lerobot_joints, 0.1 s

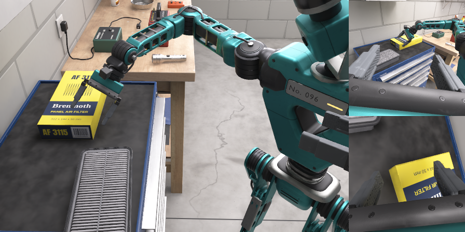R joints 76 105 -78 111 -96 44 -35, 433 -513 88, 69 -2 -72, 51 -69 51, 93. L joints 46 26 6 127 -71 83 -15, 336 108 333, 9 -99 -7, -99 -7 -15, 94. Torso joints 228. Camera 823 258 698, -55 -57 -60, -72 69 0
{"right_j1.pos": 75.5, "right_j2.pos": 104.5, "right_j3.pos": -78.0, "right_j4.pos": 111.1, "right_j5.pos": -95.7, "right_j6.pos": 43.6, "right_j7.pos": -35.3, "right_grip.pos": 99, "left_j1.pos": 46.3, "left_j2.pos": 25.6, "left_j3.pos": 6.4, "left_j4.pos": 126.7, "left_j5.pos": -71.0, "left_j6.pos": 83.1, "left_j7.pos": -15.3, "left_grip.pos": 100, "t1.pos": 227.9}

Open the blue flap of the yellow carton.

{"right_j1.pos": 74.6, "right_j2.pos": 102.6, "right_j3.pos": -78.9, "right_j4.pos": 110.0, "right_j5.pos": -97.5, "right_j6.pos": 42.1, "right_j7.pos": -33.8, "right_grip.pos": 76, "left_j1.pos": 46.3, "left_j2.pos": 25.6, "left_j3.pos": 6.5, "left_j4.pos": 126.8, "left_j5.pos": -71.0, "left_j6.pos": 83.1, "left_j7.pos": -15.2, "left_grip.pos": 100, "t1.pos": 227.9}
